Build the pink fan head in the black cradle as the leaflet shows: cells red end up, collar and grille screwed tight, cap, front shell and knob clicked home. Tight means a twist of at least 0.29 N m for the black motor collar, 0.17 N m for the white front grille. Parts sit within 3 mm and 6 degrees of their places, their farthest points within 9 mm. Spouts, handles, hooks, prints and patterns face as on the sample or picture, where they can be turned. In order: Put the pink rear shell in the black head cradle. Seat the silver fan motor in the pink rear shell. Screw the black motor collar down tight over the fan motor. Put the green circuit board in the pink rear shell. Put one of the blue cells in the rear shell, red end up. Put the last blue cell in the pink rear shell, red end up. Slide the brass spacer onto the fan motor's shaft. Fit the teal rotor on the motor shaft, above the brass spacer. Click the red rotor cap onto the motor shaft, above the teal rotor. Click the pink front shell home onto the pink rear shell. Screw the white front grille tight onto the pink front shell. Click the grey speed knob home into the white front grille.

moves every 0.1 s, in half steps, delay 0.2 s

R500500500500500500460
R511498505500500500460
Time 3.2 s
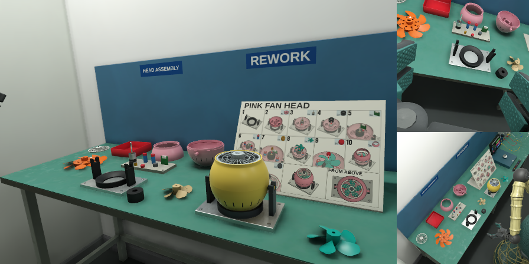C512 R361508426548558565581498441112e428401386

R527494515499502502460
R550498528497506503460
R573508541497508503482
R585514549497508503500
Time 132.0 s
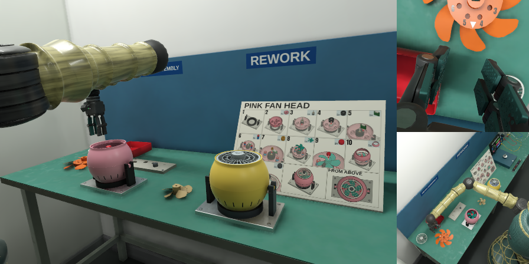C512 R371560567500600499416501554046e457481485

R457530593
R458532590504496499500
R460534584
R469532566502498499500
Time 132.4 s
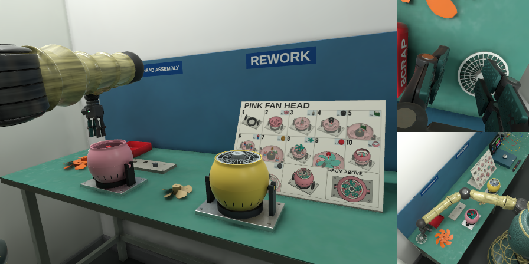C512 R362567587500600498414501552046e432490491

R478530544
R490518524
hold
hold
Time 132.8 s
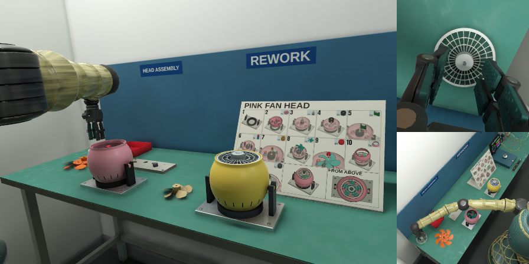C512 R357573597500600498414501551046e412498492

hold
hold
hold
hold
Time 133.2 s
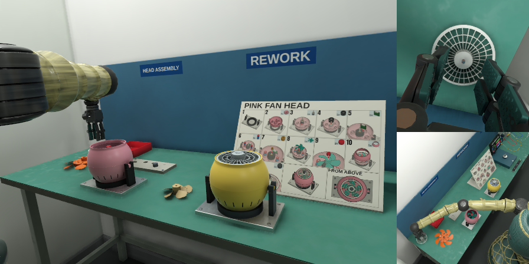C512 R357573597500600499414501551046e412498492

hold
R500500500
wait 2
R500516500
R499536502
R498548501
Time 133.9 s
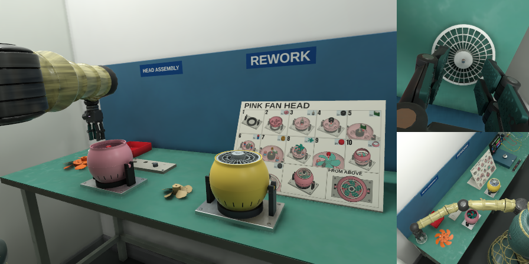C512 R357574598500600500414500551046e412498492

R498548501
R500538500
R501526498
R500512500
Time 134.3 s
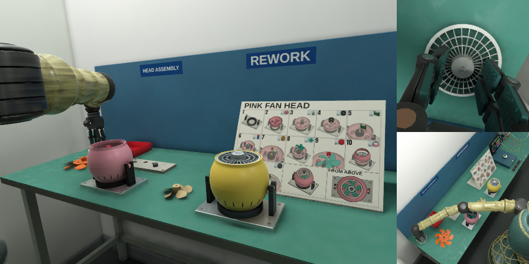C512 R357584598500600499414501551046e409504492

hold
hold
R500498500500500500470
hold
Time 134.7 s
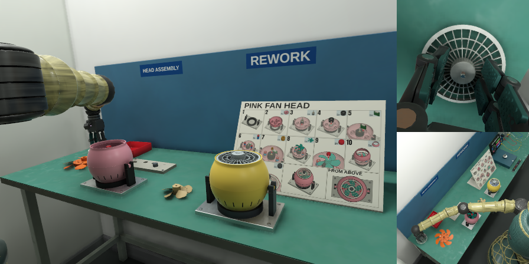C512 R357585598500600500414501551046e408505492

hold
hold
hold
hold
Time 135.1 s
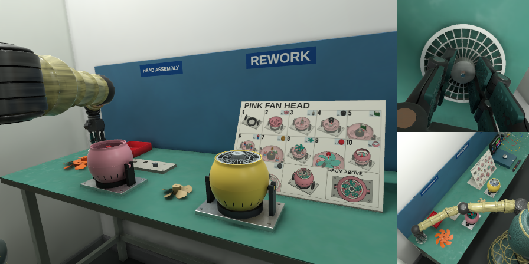C512 R357585598500600499414501551028e408505491

R501480496
R503460490500498500500
R513440471500494500500
R523434446500492500500
R534434431499488502500
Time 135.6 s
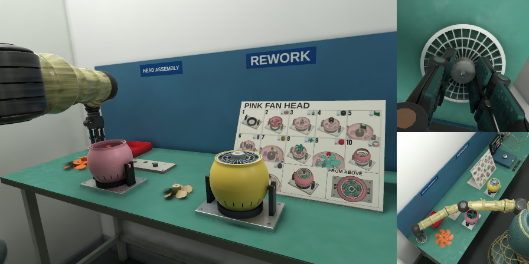C512 R358578595501600500413501549028e417499492

R539442422498486501500
R540450418498486501500
R539454414498484501500
R540458412496484499500
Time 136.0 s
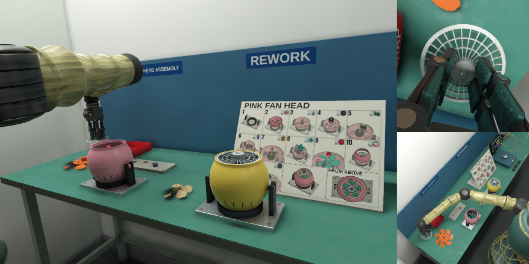C512 R366565579500600501409500541028e444486489

R541462412496484499500
R541466412498484501500
R542468410498484501500
R543468408498484499500e581486460
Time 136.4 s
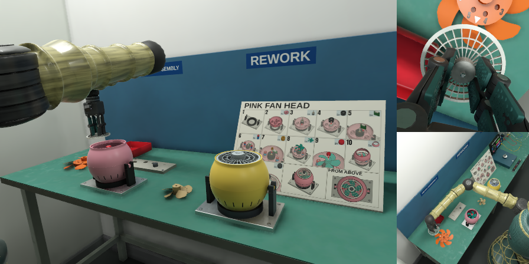C512 R375557560500600501404500529028e465479481

R543470408496484499500
R543472408496484499500
R543474408498484499500
R541476408498484499500
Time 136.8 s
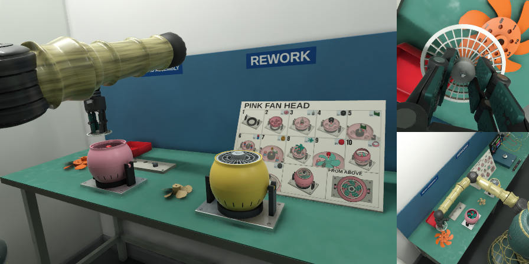C512 R385550541500600501402500518028e482475472

R543476408498484499500
R543478408498484499500e569500446
R543480408498484499500e564508447
R543482408498484499500
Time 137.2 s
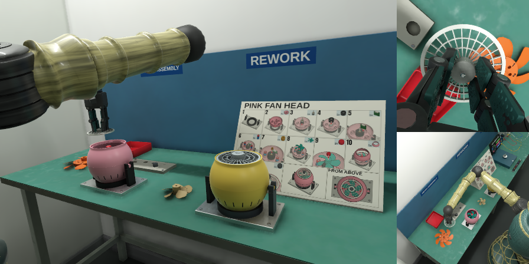C512 R394545521500600501400500506028e498474460

R543482407496484501500
R543484407496482499500
R543486407498482499500
R543490407498484499500
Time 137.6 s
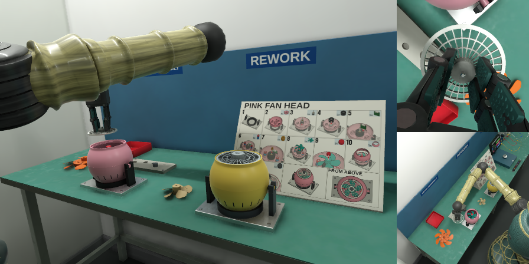C512 R404541501500600500400500493028e512475447

R543494407498484499500
R543500408498484499500e552528432
R540508416498484499500
R529518438498488499500
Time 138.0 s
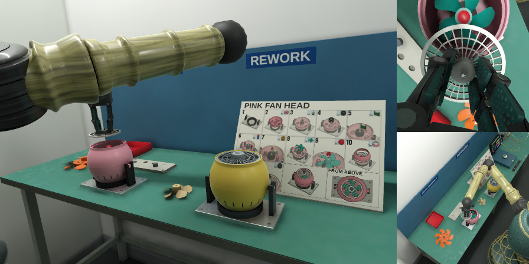C512 R414540481500600501402500481028e524479432

R516522461498494499500
R505516483
hold
hold
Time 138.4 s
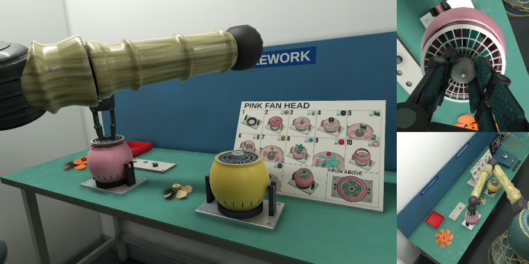C512 R418544471500600500403500476028e529483425

R500498500500498500500
hold
hold
R498508499
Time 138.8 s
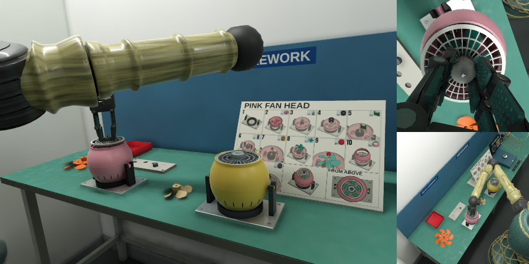C512 R418544471500600500403500475028e529483424

R498516499
R500516500
R500512500
hold
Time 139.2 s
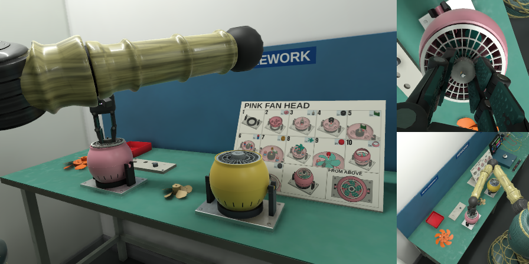C512 R418546471500600499403500475028e529484425

R498504499
hold
hold
hold
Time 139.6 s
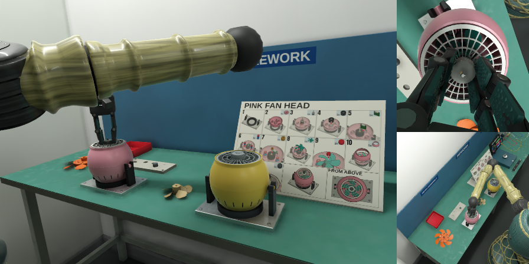C512 R418547471500600499403500475028e529484425

R500504500500544500500
R500504500500586500500
R498504499500600500500
R498504499500602500500e502506499
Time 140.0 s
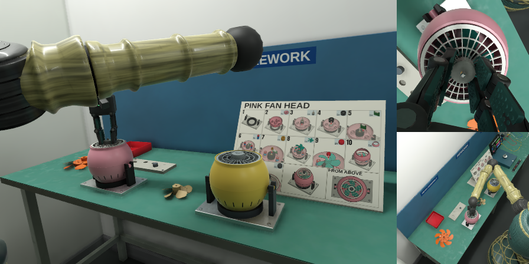C512 R418547471500600499400500506028e529483425

R498504499500602500500
R500504500500602500500
R500504500500602500500
R498504499500602500500
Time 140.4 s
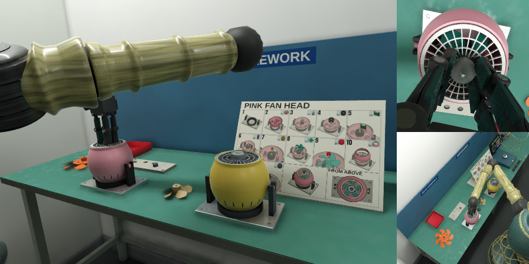C512 R418547471500600499432501574028e529483425

R498504499500602500500e499506502
R498504499500604500500
R500504500500604500500
R498502499500602500500
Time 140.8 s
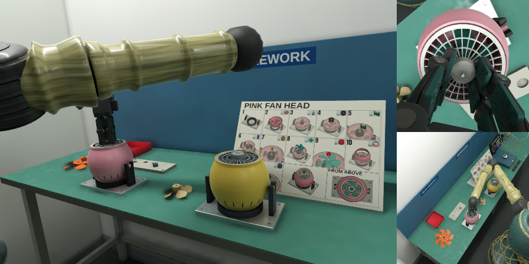C512 R418547471500600499503501600028e529484425

R498502499500602500500
R498502499500602500500
R500502500500602500500
R500502500500602500500e500506500
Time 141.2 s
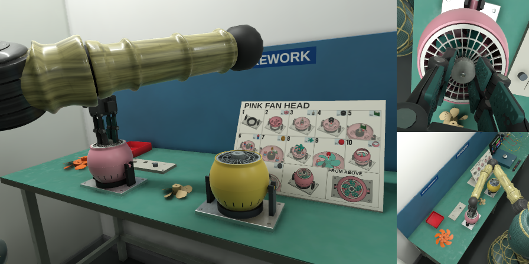C512 R418547471500600500572500570028e529483424

R500502500500602500500
R500502500500602500500
R498502499500602500500
R498502501500602500500
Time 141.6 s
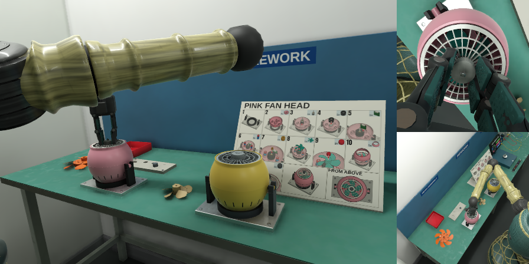C512 R418547471500600500600500500028e530483424

R499502502500602500500
R500502500500602500500e500504500
R500500500500602500500
R500500500500602500500
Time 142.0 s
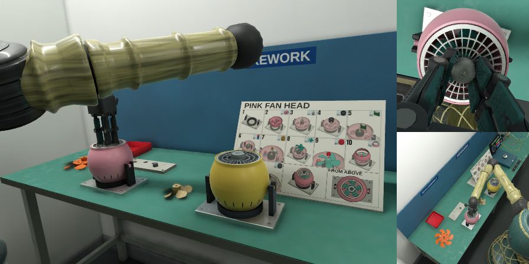C512 R418547471500600500572500430028e529482425

R500500500500602500500
R500500500500594500500
R500500500500558500500
R500500500500520500500
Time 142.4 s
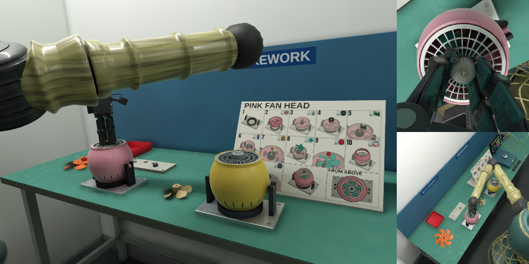C512 R418547471500600500505500400028e529482424

hold
hold
R498500499500500500512
hold
hold
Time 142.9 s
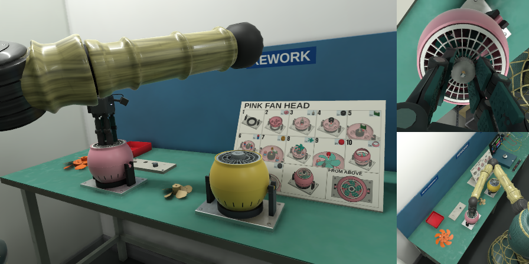C512 R418547471500600500496500400028e529482424

hold
R500500500500476500500
R500500500500436500500e500506500
R498500499500408500500
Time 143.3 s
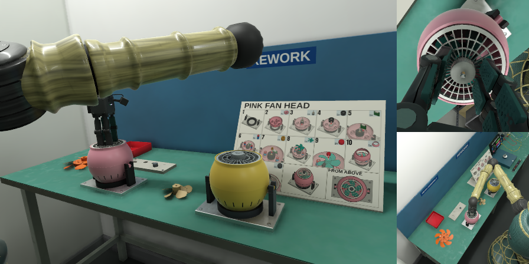C512 R418547471500600500498500400041e529482424

R498500499500400500500
R498498499501398498500
R498498499500398500500e502506501
R500498500500398500500
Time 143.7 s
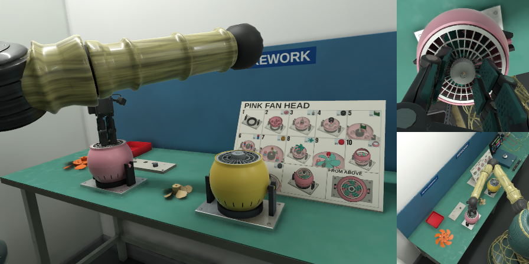C512 R418548471500600499561499421041e529482425

R500500500500398500500
R498500499500398500500
R498500499500398500500
R498500499500406500500
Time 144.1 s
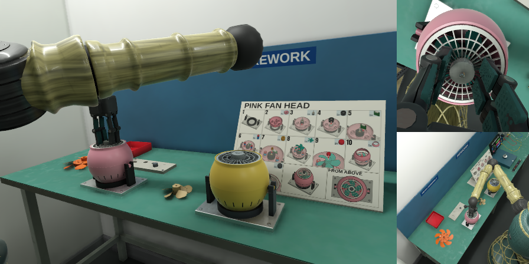C512 R418547471500600499599500487041e529482425

R500500500500440500500
hold
hold
R499498498500500500476
